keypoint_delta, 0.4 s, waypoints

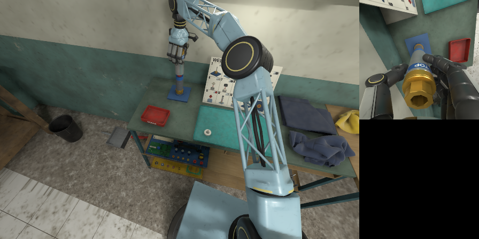R 1 502 815, -1 100 0, -54 0 -84, 51, tips 0 -38 175, 30 16 174, 0 37 178, -30 24 177. Camera 791, 0 81 59, 100 0 0

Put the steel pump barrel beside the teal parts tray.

R613510409503501480500501520t500523493i500491496m500487497r500488496
